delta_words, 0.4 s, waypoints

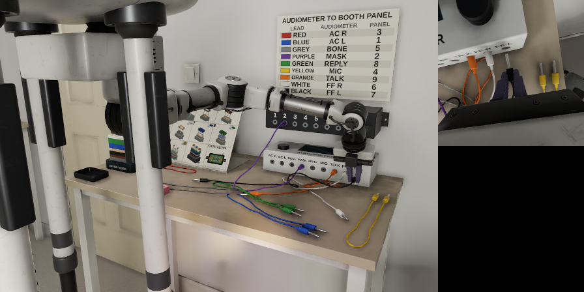R 420 390 1063, 20 93 31, 85 0 -52, 12. Base. Camera 438, 0 26 97, 100 1 0

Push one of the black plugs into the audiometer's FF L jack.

R right 6 away 8 tipaway 0 close 12
